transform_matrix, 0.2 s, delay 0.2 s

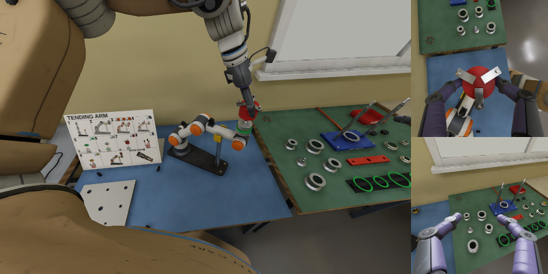R 529 -342 447, 85 15 -51, 17 -99 0, 66, tips 0 -42 146, 0 41 147. L 476 54 413, 18 -38 -91, -90 -43 0, 51, tips 0 33 146, 0 -35 146. Base. Head 24 47. Camera 92 31 663, 62 28 -73, 41 -91 0
right matrix: 0.505 0.172 0.846 0.529 0.086 -0.985 0.149 -0.342 0.859 -0.002 -0.512 0.447; gripper: 0.066; thumb: 0.000 -0.042 0.146; index: 0.000 0.041 0.147
left matrix: 0.387 -0.904 0.179 0.476 -0.820 -0.427 -0.382 0.054 0.422 0.001 -0.907 0.413; gripper: 0.051; thumb: 0.000 0.033 0.146; index: 0.000 -0.035 0.146
base: 0.000 0.000 0.000
head: 0.420 0.819

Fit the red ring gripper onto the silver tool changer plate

right matrix: 0.505 0.172 0.846 0.530 0.086 -0.985 0.149 -0.342 0.859 -0.002 -0.512 0.447
left matrix: 0.392 -0.904 0.168 0.475 -0.822 -0.427 -0.377 0.054 0.413 0.009 -0.911 0.400; gripper: 0.036; thumb: 0.000 0.013 0.140; index: 0.000 -0.007 0.138
